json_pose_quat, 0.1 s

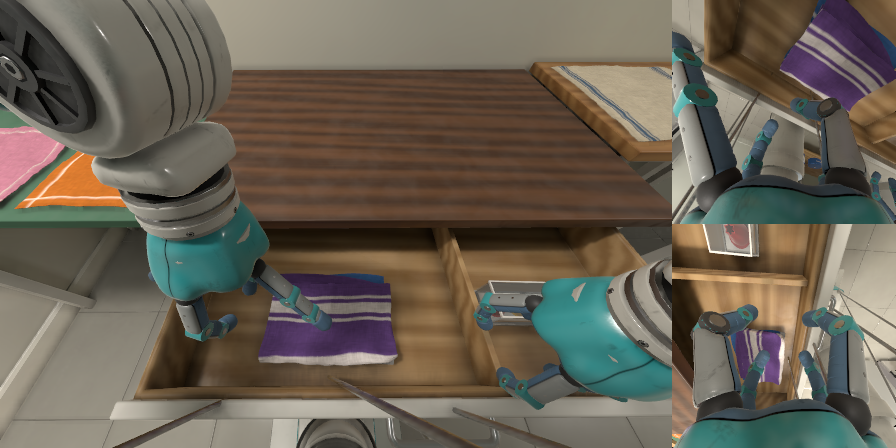R 172 -200 883, 0 1 -100, -74 67 1, 66, tips 0 -44 123, 35 0 123, 0 35 123, -34 0 123. L 214 103 911, -23 6 -97, 94 -26 -24, 24, tips 0 19 123, 96 0 108, 0 -19 123, -95 0 110. Base. Head -1 56. Camera 147 -1 1158, 56 -1 -83, -1 -100 0
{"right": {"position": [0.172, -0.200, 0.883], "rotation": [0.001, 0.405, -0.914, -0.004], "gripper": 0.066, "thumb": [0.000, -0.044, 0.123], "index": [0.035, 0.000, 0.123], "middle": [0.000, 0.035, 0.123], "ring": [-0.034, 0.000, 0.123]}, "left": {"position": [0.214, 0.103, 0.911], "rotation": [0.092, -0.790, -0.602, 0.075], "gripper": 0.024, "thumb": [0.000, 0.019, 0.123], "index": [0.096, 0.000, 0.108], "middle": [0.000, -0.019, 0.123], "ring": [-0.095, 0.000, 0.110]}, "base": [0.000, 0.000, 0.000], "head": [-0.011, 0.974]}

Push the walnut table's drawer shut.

{"right": {"position": [0.165, -0.214, 0.881], "rotation": [0.001, 0.393, -0.919, -0.004], "gripper": 0.045, "thumb": [0.000, -0.032, 0.123], "index": [0.023, 0.000, 0.123], "middle": [0.000, 0.022, 0.123], "ring": [-0.022, 0.000, 0.123]}, "left": {"index": [0.096, 0.000, 0.109], "ring": [-0.096, 0.000, 0.108]}}
